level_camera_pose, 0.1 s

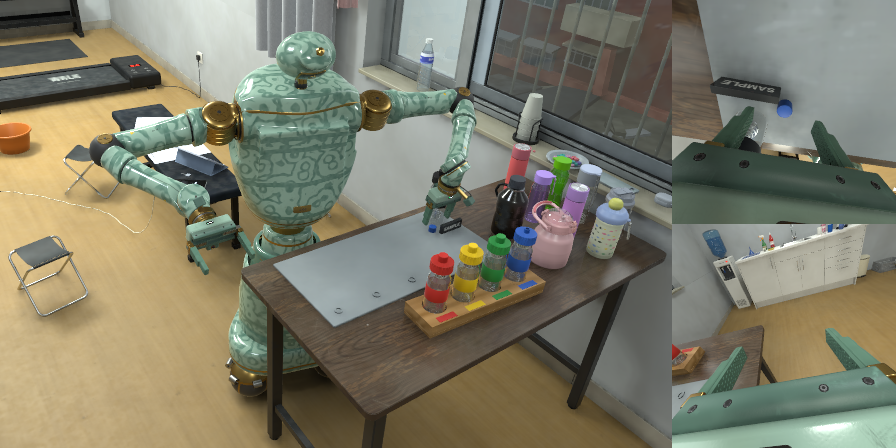R -206 864 1170, 55 30 -78, -82 1 -57, 110. L 386 1024 1677, -11 98 17, -85 0 -53, 80. Base. Camera 1840, 3 54 84, 100 -6 0
R448716543555530422418501443110 L597756669489598517415500447080 B500500500

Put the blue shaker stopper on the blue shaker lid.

L597756669489598517415500447040
